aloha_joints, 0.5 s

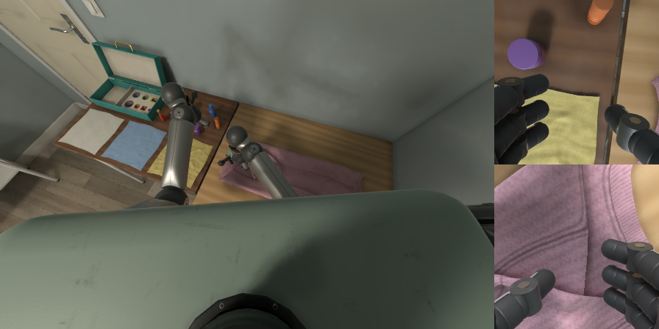R joints 6 -6 -30 93 -11 -100 4, 441 12 65, 1 1 -100, 80 60 1, 38, tips 0 -27 143, 23 28 146, 0 29 146, -23 30 146. L joints 20 -2 -8 91 29 -99 48, 613 186 154, 22 -10 -97, -38 -93 1, 45, tips 0 33 144, 23 -31 146, 0 -31 146, -23 -31 146. Torso joints 864. Base. Head -4 66. Camera 114 -3 787, 40 -3 -91, -7 -100 0
[0.355, -0.041, -0.131, 1.582, 0.504, -1.720, 0.833, 0.36, 0.000, 0.033, 0.144, 0.023, -0.031, 0.146, 0.000, -0.031, 0.146, -0.023, -0.031, 0.146, 0.109, -0.107, -0.520, 1.616, -0.191, -1.750, 0.075, 0.30, 0.000, -0.027, 0.143, 0.023, 0.028, 0.146, 0.000, 0.029, 0.146, -0.023, 0.030, 0.146, 0.864, 0.000, 0.000, 0.000, -0.070, 1.151]

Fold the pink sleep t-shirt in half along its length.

[0.355, -0.041, -0.131, 1.582, 0.504, -1.720, 0.833, 0.36, 0.000, 0.032, 0.144, 0.023, -0.031, 0.146, 0.000, -0.031, 0.146, -0.023, -0.031, 0.146, 0.099, -0.131, -0.564, 1.598, -0.280, -1.752, -0.044, 0.35, 0.000, -0.032, 0.145, 0.023, 0.030, 0.146, 0.000, 0.030, 0.146, -0.023, 0.030, 0.147, 0.864, 0.000, 0.000, 0.000, -0.073, 1.150]
